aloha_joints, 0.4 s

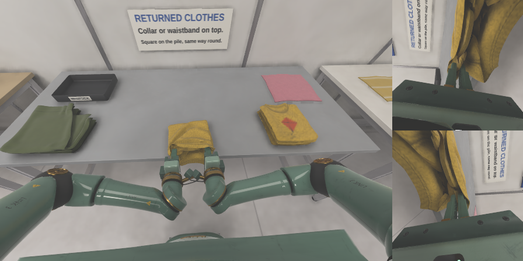R joints 48 26 -103 108 -2 -107 49, 444 -73 56, 95 3 -30, 30 1 95, 5. L joints 52 21 -109 106 6 -116 57, 437 61 53, 95 1 -31, -31 -1 -95, 8. Torso joints 355. Base. Head -4 52. Camera 135 -5 585, 61 -4 -79, -7 -100 0
[0.901, 0.375, -1.896, 1.848, 0.113, -2.018, 0.996, 0.07, 0.838, 0.451, -1.804, 1.876, -0.031, -1.872, 0.851, 0.04, 0.355, 0.000, 0.000, 0.000, -0.070, 0.907]

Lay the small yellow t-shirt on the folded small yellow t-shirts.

[0.835, 0.346, -1.943, 1.751, 0.008, -2.027, 1.075, 0.06, 0.774, 0.423, -1.848, 1.777, -0.147, -1.885, 0.941, 0.00, 0.356, 0.000, 0.000, 0.000, -0.070, 0.908]
